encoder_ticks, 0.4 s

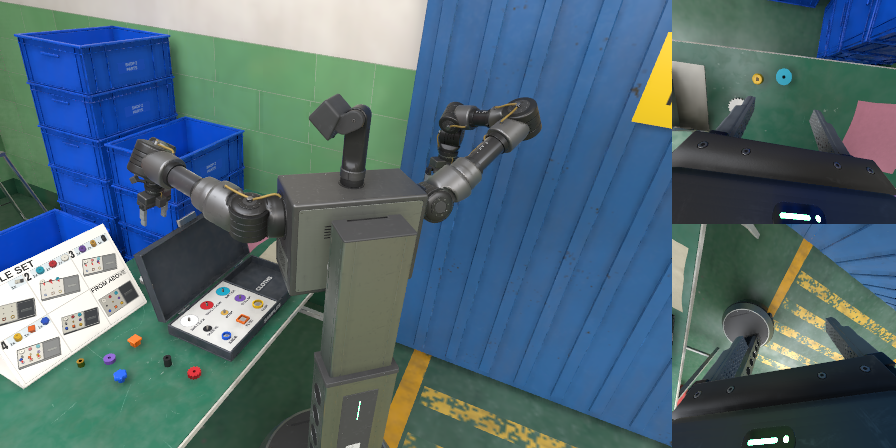R joints -11 125 12 120 -70 29 133, 372 -493 1164, 0 0 -100, 0 -100 0, 110. L joints 103 42 -126 61 -64 11 -29, 641 526 991, 16 13 -98, 64 -77 0, 77. Torso joints 797. Base. Camera -919 407 1845, 81 -31 -50, -32 -95 8
1924,3475,2181,3415,1257,2376,3560,110,3215,2524,616,2739,1321,2172,1723,77,797,0,0,2048

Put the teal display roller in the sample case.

1954,3461,2160,3423,1240,2373,3558,110,3221,2552,617,2759,1317,2161,1728,77,797,0,0,2024
